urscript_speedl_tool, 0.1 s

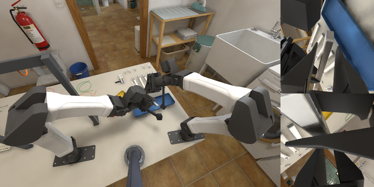R 29 504 393, -75 60 29, -65 -56 -51, 17. L 74 518 338, 53 56 64, -43 83 -36, 34. Camera 638, 0 79 61, 100 0 0

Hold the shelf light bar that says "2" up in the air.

speedl(in_tool([0.000, 0.000, 0.000, 0.00, 0.00, 0.00]), a=5) # right
rq_move(232) # right
speedl(in_tool([0.000, 0.000, 0.000, 0.00, 0.00, 0.00]), a=5) # left
rq_move(140) # left
